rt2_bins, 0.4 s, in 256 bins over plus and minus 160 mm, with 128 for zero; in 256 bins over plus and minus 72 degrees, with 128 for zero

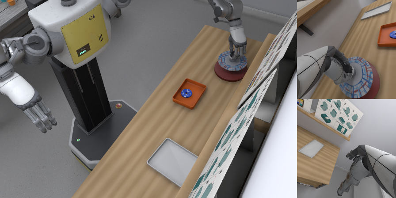R 443 -410 496, 0 0 -100, 100 0 0, 104, tips 9 -10 133, 25 112 135, 7 113 135, -11 113 131. L 574 542 121, 0 1 -100, -86 51 0, 26, tips 15 -30 134, 25 -72 135, 6 -74 135, -11 -67 132. Base. Camera 1070 -522 1187, -46 41 -78, 73 68 -7

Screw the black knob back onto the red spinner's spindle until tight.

0 128 129 128 128 128 128 0 128 128 128 128 128 128 128 128 128 128 128 128 129 129 128 127 128 51 228 127 130 129 128 127 128 128 128 128 128 128 128 128 128 128
